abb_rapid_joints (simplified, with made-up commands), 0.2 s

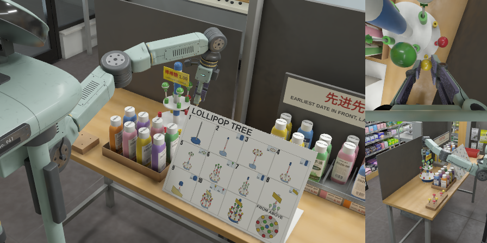R joints -7 108 97 48 78 106 -142, 849 -162 157, -5 17 -98, 98 20 -2, 23. Torso joints 619. Base. Camera -383 -745 946, 74 39 -55, 49 -87 4
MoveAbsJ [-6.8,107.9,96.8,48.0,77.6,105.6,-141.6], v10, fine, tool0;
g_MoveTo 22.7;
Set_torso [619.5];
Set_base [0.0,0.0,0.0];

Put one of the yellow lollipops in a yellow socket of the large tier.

MoveAbsJ [-7.1,107.9,96.8,48.3,77.6,105.5,-141.6], v10, fine, tool0;
g_MoveTo 16.9;
Set_base [-0.1,0.1,0.0];
